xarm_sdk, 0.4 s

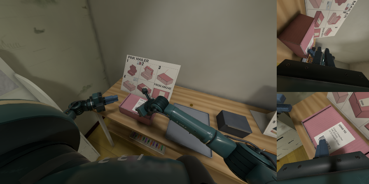R 444 198 84, 25 60 -76, 93 -36 1, 0. L 412 337 145, 77 -64 -7, 9 1 100, 13. Base. Head 26 42. Camera 104 36 563, 67 33 -67, 44 -90 0
right.set_servo_cartesian([443.8, 198.4, 84.4, 179.2, -40.7, 69.2])
right.set_gripper_position(0)
left.set_servo_cartesian([411.8, 336.8, 145.2, 93.8, 3.6, 50.6])
left.set_gripper_position(103)
base.move(0.0, 0.0, 0.0)
head.move(26.0, 42.0)

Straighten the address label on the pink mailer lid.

right.set_servo_cartesian([443.0, 197.8, 80.7, 179.6, -40.3, 68.9])
right.set_gripper_position(1)
left.set_servo_cartesian([412.5, 343.6, 147.7, 93.8, 3.6, 50.6])
base.move(-0.1, -0.2, 0.0)
head.move(25.9, 42.0)
